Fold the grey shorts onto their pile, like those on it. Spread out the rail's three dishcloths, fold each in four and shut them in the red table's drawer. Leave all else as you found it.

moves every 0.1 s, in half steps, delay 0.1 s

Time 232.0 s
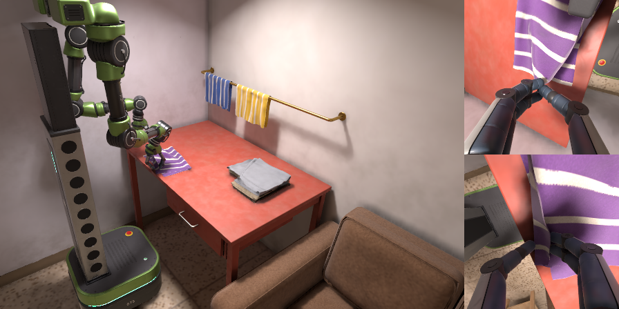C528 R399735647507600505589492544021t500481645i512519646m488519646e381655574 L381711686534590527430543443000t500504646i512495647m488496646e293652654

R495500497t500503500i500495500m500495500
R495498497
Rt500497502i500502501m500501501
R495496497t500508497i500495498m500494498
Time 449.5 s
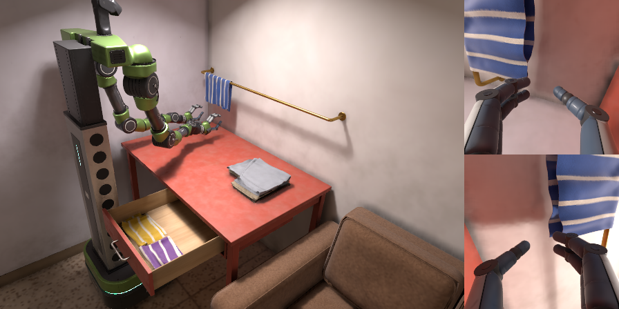C528 R486703756573467560475406479036t500473645i512526647m488526647e415684638 L452703797573467560525594521036t500527645i512474647m488474647e347691698

R520500512 L518500514
hold
hold
hold
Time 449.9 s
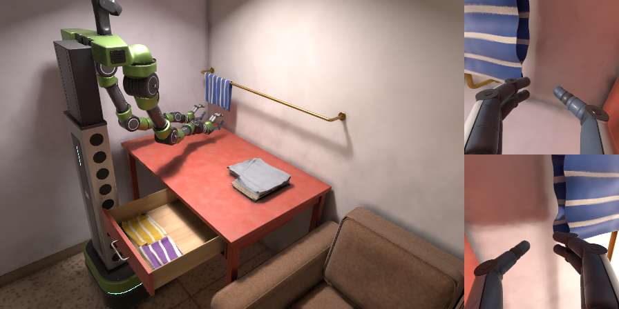C528 R489703758573468560475405479036t500473645i512526647m488526647e417682641 L454703799573467560525595521036t500527645i512474647m488474647e349690700

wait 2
R498498501 L500498500
L498498501
R497498500
hold
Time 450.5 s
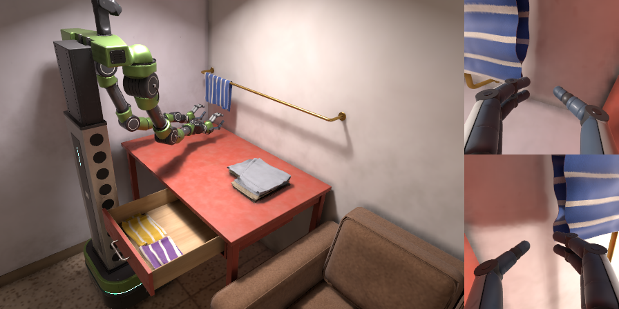C528 R489703758573468560475405479036t500473645i512526647m488526647e417682641 L454703800573468560525595521036t500527645i512474647m488474647e350690701

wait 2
R499492498 L500494497
R502488499502502499500 L502490499502500499500
R503480500502502496500 L504482502503500498500
R506474501504500495500 L506476505
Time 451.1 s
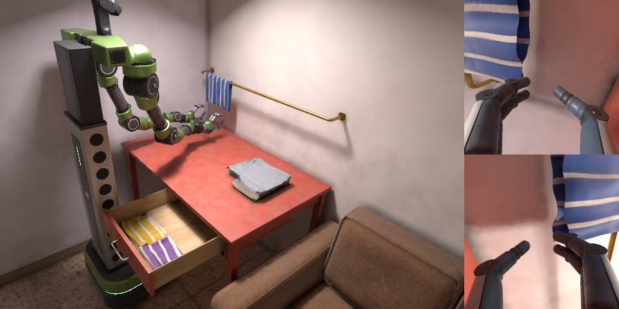C528 R488702758573467560475405479036t500473645i512526647m488526647e417682641 L454703800573467560525595521036t500527645i512474647m488474647e350690701

R507468502504500495500 L509472505505500496500
R507464502505500494500 L511468507504500495500
R507462502505500494500 L509468505504500495500
R507462502505500494500 L509468505504500495500
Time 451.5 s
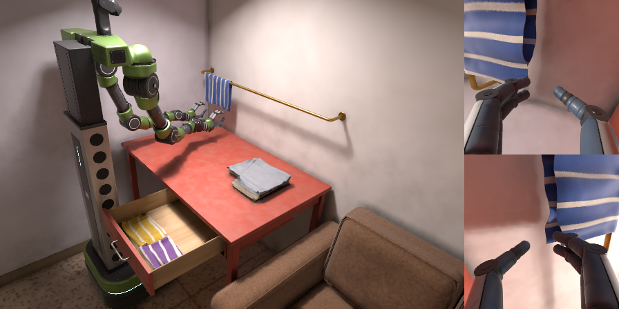C528 R490697759572464559472407477036t500473645i512526647m488526647e417682642 L456699801572464560527593523036t500527645i512474647m488474647e351690702

R507464502506500495500 L508468504505500496500
R507466502506500495500 L508468504506500495500
R508468504505500494500 L508470504
R508468504505500494500 L508472504504500495500
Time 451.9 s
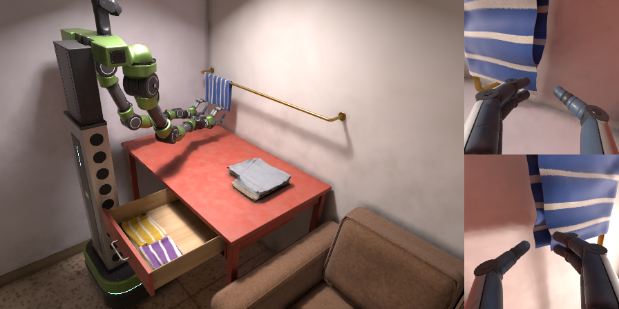C528 R491691760571459558469409474036t500473645i512526647m488526647e418681642 L457693802571461559530592525036t500527645i512474647m488474647e352689703

R508470504505500494500 L507474502504500495500
R507470502505500494500 L504474502504500495500
R504472502505500494500 L503476500
R503474500 L502476499
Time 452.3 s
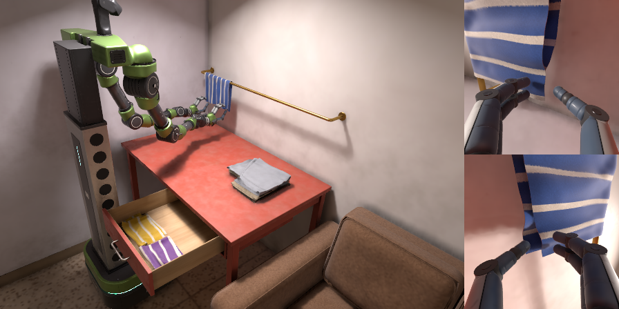C528 R492686761569455557465411472036t500473645i512526647m488526647e419680644 L458689803570458558533591527036t500527645i512474647m488474647e353688704

R502476499 L499478498502500499500
R502478499 L499480498
R500482497 L498484497
R499484496 L496484495
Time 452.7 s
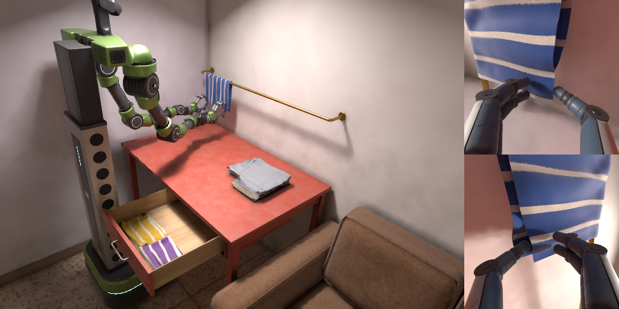C528 R493682762568453556464412470036t500473645i512526647m488526647e419680644 L459685804569457557533590528036t500527645i512474647m488474647e354688705

R499488496
L498492494
hold
L499496496
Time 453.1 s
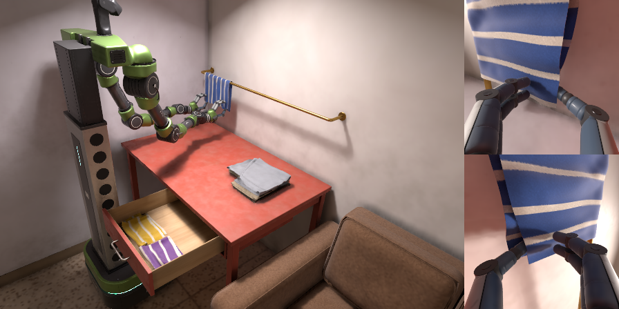C528 R493680761568453556464412470036t500473645i512526647m488526647e419680644 L458683803569457557533590528036t500527645i512474647m488474647e353689704

hold
hold
R499492496t500501500i500499500m500499500 L498492497t500499500i500501500m500501500
R499488496t500503500i500497500m500497500 L496488495t500497500i500503500m500503500
R499488496t500505499i500496499m500496499 L496486495t500495499i500505499m500504499
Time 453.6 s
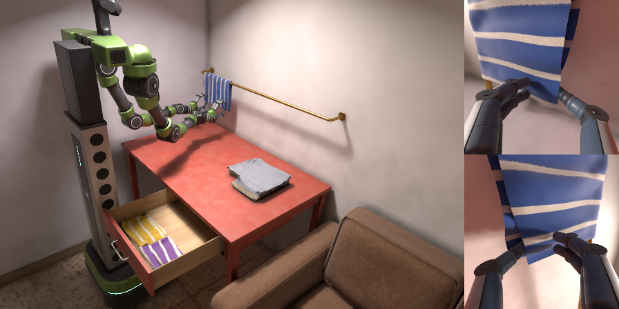C528 R493679761568453556464412470035t500473645i512526647m488525647e419680644 L458683803569457557533590528036t500527645i512474647m488474647e353689704

R500488497t500503500i500496500m500496500 L498488497t500497500i500504500m500503500
R502490499t500503499i500497499m500496499 L500488497t500495499i500504499m500504499
R502490499t500509497i500492498m500492498 L502490499t500488496i500509497m500510497
R502492499t500504500i500496500m500497500 L502492499t500498500i500501500m500502500
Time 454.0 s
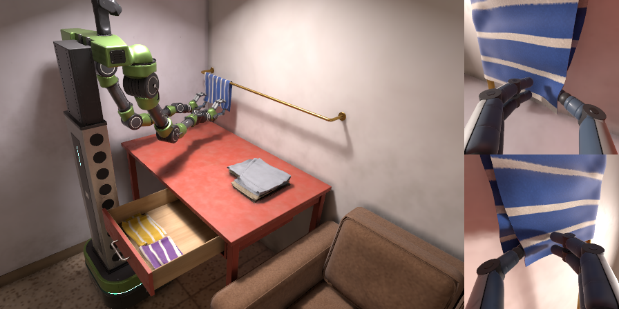C528 R493678761568453556464412470026t500478645i512521646m488521646e419680644 L458681803569457557533590528026t500522645i512479646m488479646e353689704

Ri500497501m500497501 L503494500t500496499i500504499m500504499
Rt500500502i500498501m500499501 Lt500502503i500500502m500499502
R500498497t500501500i500498500m500498500 L502498499t500498500i500502500m500501500
Rt500510497i500492497m500492497 Lt500489496i500509498m500509498
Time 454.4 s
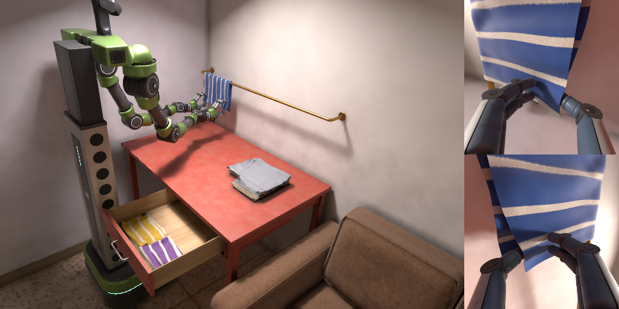C528 R493677762568453556464412470018t500481645i512517647m488517647e419680644 L458680803569457557533590528018t500517645i512483646m488482646e353688704

Rt500517493i500486495m500486495 Lt500485494i500512496m500512496
Rt500521490i500483493m500483493 Lt500481491i500516494m500516494
R500500497i500487495m500486495 L499500498t500485493i500513495m500513495
Rt500511495i500490496m500489496 Li500510496m500511496
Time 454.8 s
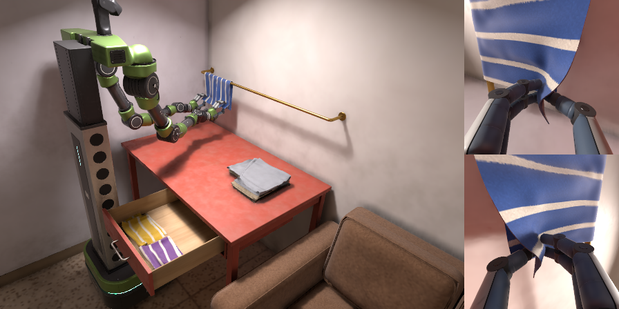C528 R493677762568453556464412470000t500495640i512506643m488506643e419680644 L458680803569457557533590528000t500504640i512493643m488493643e353688704

R500500497 Lt500489495i500510496
Rt500511495i500490496
Rt500512494m500489495 Lt500489495i500510496m500510496
Ri500489495 Li500511496m500511496
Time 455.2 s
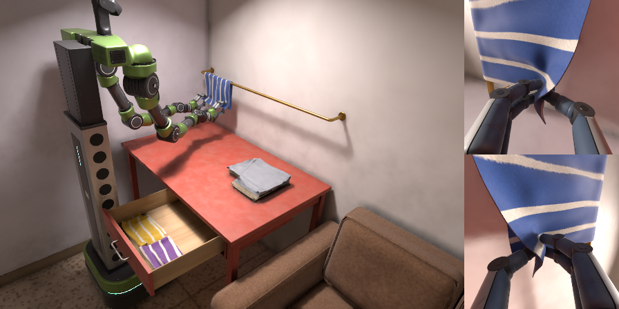C528 R493678762568453556464412470000t500495640i512505643m488506643e419680644 L458681804569457557533590528000t500504640i512494643m488494643e353688704

Lt500488494
Rt500512494 Li500512495m500511495
Lt500487494m500511495
Lm500512495
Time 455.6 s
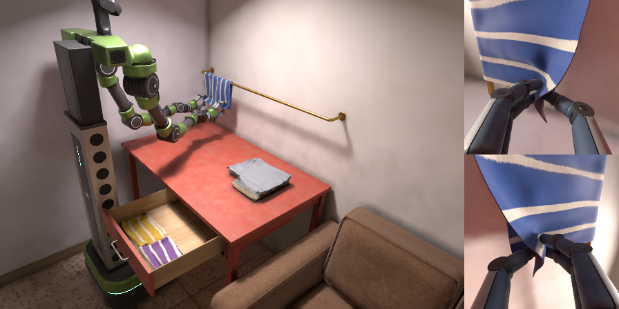C528 R493678762568453556464412470000t500495640i512505643m488506643e419680644 L458681804569457557533590528000t500504641i512494644m488494644e353688704

Lt500487493i500512494
L500498497i500513494
Rm500488495 Lt500486492
hold
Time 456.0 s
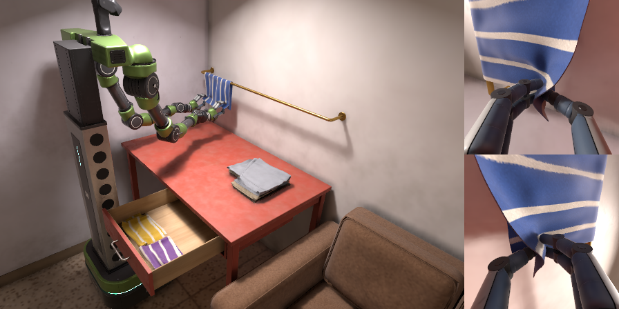C528 R493678762568453556464412470000t500496640i512505643m488506644e419680644 L458681804569457557533590528000t500503641i512494644m488494644e353688704

hold
Lm500513494
Rt500513494i500489495
hold
Ri500488495
Rt500513493m500487494 Li500513494
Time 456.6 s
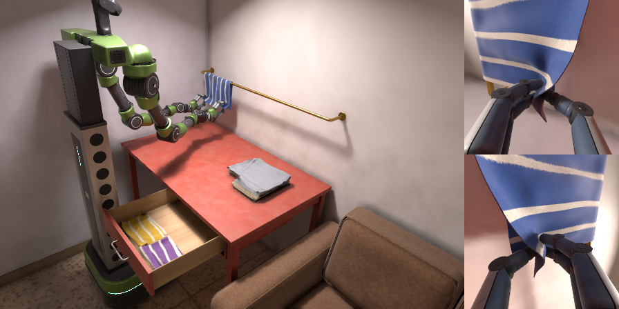C528 R493678762568453556464412470000t500496641i512506644m488506644e419680644 L458681803569457557533590528000t500503641i512494644m488495644e353688704

hold
Ri500487494
hold
Rt500514493
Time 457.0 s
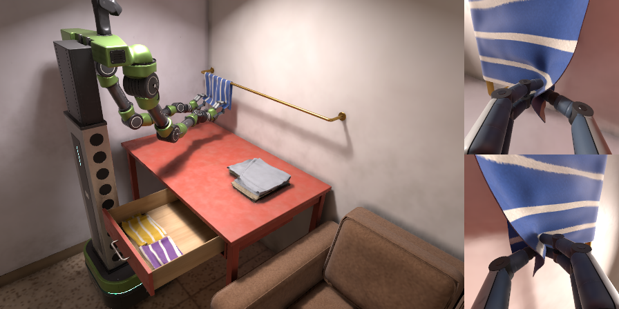C528 R493678762568453556464412470000t500496641i512505644m488506644e419680644 L458681803569457557533590528000t500503641i512494644m488495644e353688704

hold
hold
hold
Rm500486494
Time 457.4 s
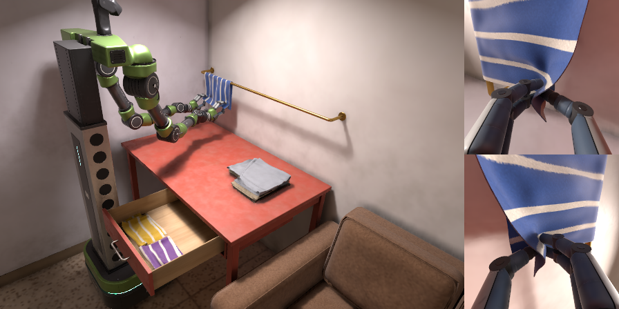C528 R493678762568453556464412470000t500496641i512505644m488506644e419680644 L458681804569457557533590528000t500503641i512494644m488495644e353688704

hold
hold
hold
hold
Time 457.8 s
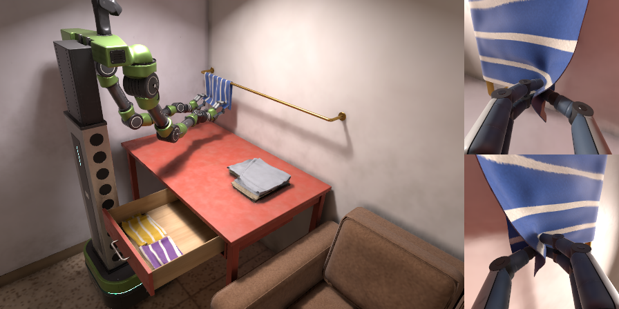C528 R493678762568453556464412470000t500496641i512505644m488505645e419680644 L458681803569457557533590528000t500503641i512494644m488495644e353688704

hold
hold
hold
hold
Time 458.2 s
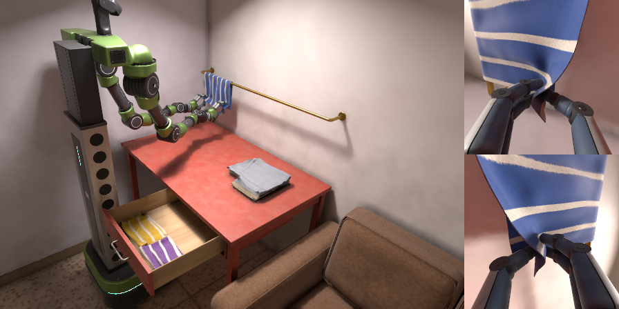C528 R493678762568453556464412470000t500496641i512505644m488505645e419680644 L458681803569457557533590528000t500503641i512494644m488495644e353688704

hold
hold
hold
hold
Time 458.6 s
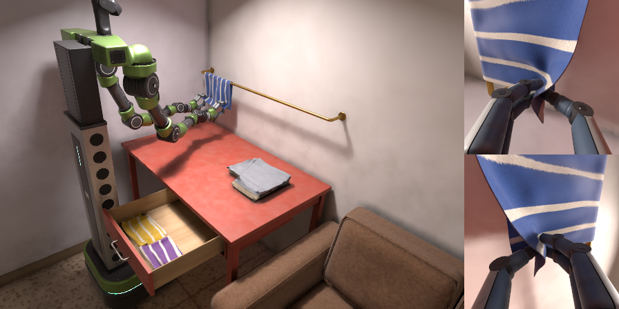C528 R493678762568453556464412470000t500496641i512505644m488505645e419680644 L458681803569457557533590528000t500503641i512494644m488495644e353688704

hold
hold
hold
R495498494 L495498494
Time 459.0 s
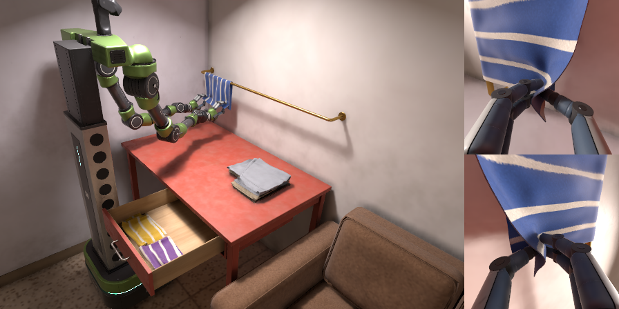C528 R493678762568453556464412470000t500496641i512505644m488505645e419680644 L458681803569457557533590528000t500503641i512494644m488495644e353688704

R490496490498500501500 L490496490498500501500
R482494484498500504500 L482492484
R476490476496500505500 L474486477498500504500
R468486469495500506500 L467482470496500505500
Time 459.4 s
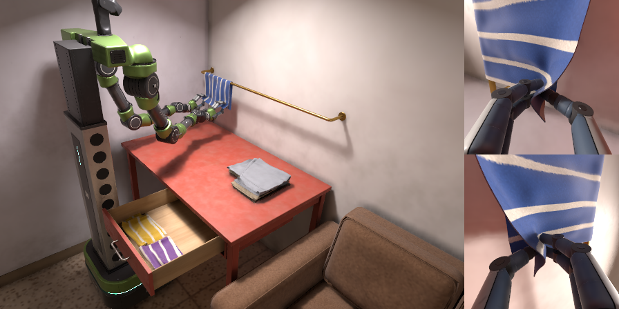C528 R492677760569455557465411471000t500496641i512505644m488505645e418681642 L457680802570458558533591527000t500503641i512494644m488495644e352689703

R463482465493500508500 L461476467496500505500
R459476464493500508500 L459470464495500504500
R458472462495500506500 L458466462498500504500
R456466460496500505500 L458460462498500504500
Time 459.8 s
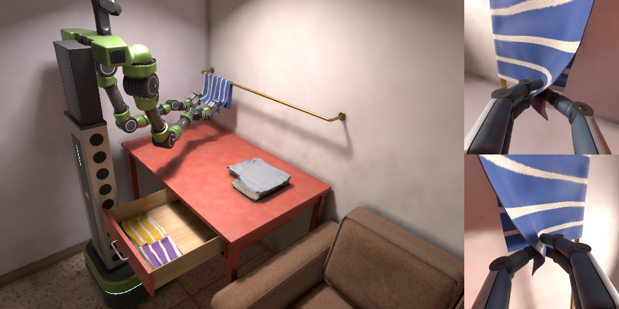C528 R485674754571460559469408475000t500496641i512505644m488505645e414685636 L450676796571461559530592524000t500503641i512494644m488495644e346692698

R456460460498500504500 L455456462498500504500
R456454460498500504500 L455450462497500502500
R458448462498502504500 L458446462497500502500
R459446464498500504500 L460440465497500502500
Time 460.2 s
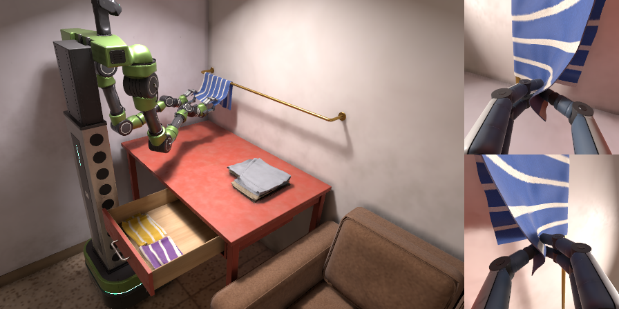C528 R477668748572464560472407477000t500496641i512505644m488505645e411688629 L442669790572464560527593523000t500503641i512495644m488495644e341693692

R463442465498500504500 L463438468
R469442471497500502500 L468440472498500504500
R473440475497500502500 L473440475
R478442479 L480438480
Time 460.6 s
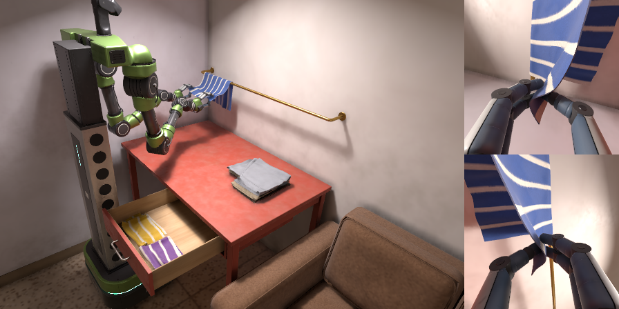C528 R471658742572467560474406479000t500496641i512505644m488505645e409690626 L436659785573467560525594521000t500503641i512495644m488495644e337694688

R482440481 L482436484
R484436482 L483434485
R485434484 L483432485
R486432485 L486430485
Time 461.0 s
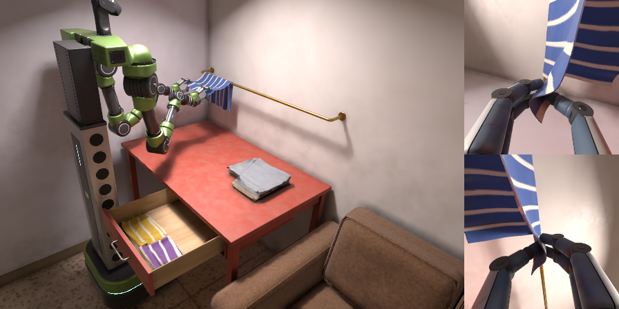C528 R468647739573468561475405480000t500496641i512505644m488505645e408689627 L432648782573468560525595521000t500503641i512495644m488495644e338694689

R487430487 L487428487
R490430487 L489428489
R493430491 L491430492
R497430492 L495430494
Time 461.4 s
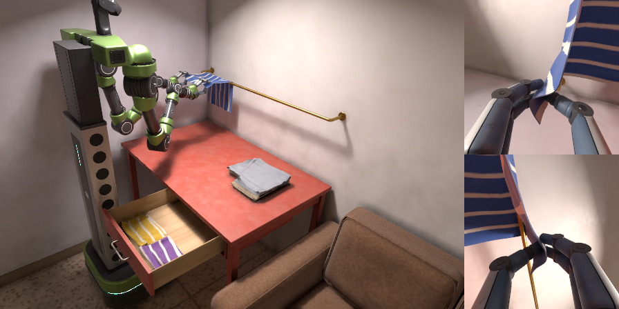C528 R466635738573468561475405479000t500496641i512505644m488505645e408688631 L430635780573468560525595521000t500503641i512495644m488495644e341693693

R498430494 L498430494
R499428496 L499428496
R499428496 L500428497
R500428497 L500428497
